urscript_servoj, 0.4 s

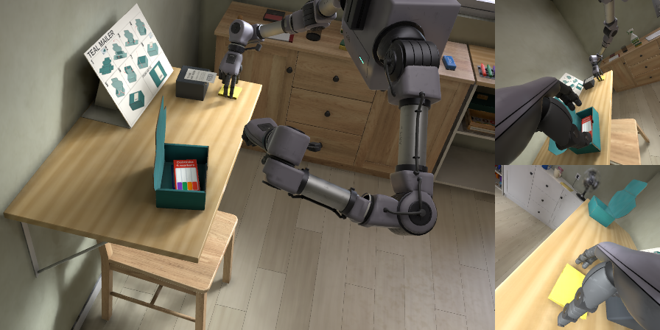R joints -7 50 50 -80 72 63, 315 -523 1005, 0 0 -100, 41 91 0, 94, tips 15 -8 124, 25 101 125, 5 101 125, -11 40 66, -27 37 59. L joints 2 49 113 -79 77 120, 359 211 1304, 6 -34 -94, -17 92 -34, 52, tips 15 -13 124, 23 -80 126, 5 -80 125, -11 -40 66, -27 -38 59. Torso joints 739. Base. Camera 625 1202 2133, -17 -73 -66, -98 15 10
servoj([-0.1208, 0.8647, 0.8704, -1.3967, 1.2556, 1.0995]) # right
rq_move(5) # right
set_thumb([0.015, -0.008, 0.124]) # right
set_index([0.025, 0.101, 0.125]) # right
set_middle([0.005, 0.101, 0.125]) # right
set_ring([-0.011, 0.040, 0.066]) # right
set_little([-0.027, 0.037, 0.059]) # right
servoj([0.0279, 0.8522, 1.9799, -1.3797, 1.3415, 2.0953]) # left
rq_move(117) # left
set_thumb([0.015, -0.013, 0.124]) # left
set_index([0.023, -0.080, 0.126]) # left
set_middle([0.005, -0.080, 0.125]) # left
set_ring([-0.011, -0.040, 0.066]) # left
set_little([-0.027, -0.038, 0.059]) # left
set_torso([0.739])
set_base([0.000, 0.000, 0.0000])

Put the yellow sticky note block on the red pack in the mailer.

servoj([-0.0828, 0.8395, 0.8167, -1.4295, 1.2622, 1.0696]) # right
rq_move(8) # right
set_thumb([0.015, -0.007, 0.124]) # right
set_index([0.025, 0.100, 0.125]) # right
set_middle([0.005, 0.100, 0.125]) # right
set_ring([-0.012, 0.040, 0.066]) # right
set_little([-0.028, 0.037, 0.058]) # right
servoj([0.0274, 0.8525, 1.9795, -1.3784, 1.3409, 2.0943]) # left
rq_move(118) # left
set_thumb([0.015, -0.014, 0.124]) # left
set_index([0.024, -0.080, 0.126]) # left
set_little([-0.027, -0.037, 0.059]) # left
set_base([0.000, 0.000, -0.0001])
